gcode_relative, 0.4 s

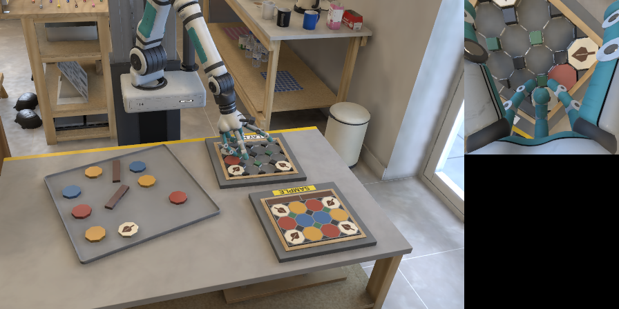R 479 265 49, 29 23 -93, -29 -91 -31, 89, tips 0 -119 127, 111 -36 130, 11 15 148, 12 -17 93, -19 -5 148. Base. Camera 1738 -170 969, -78 25 -58, 27 96 6

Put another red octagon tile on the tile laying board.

G91 G1 X0.0 Y0.0 Z0.0 A0.0 B0.0 C0.0 S92.0
M100 (middle) 2.2 3.1 -0.1
M100 (little) -2.9 -1.6 -0.2
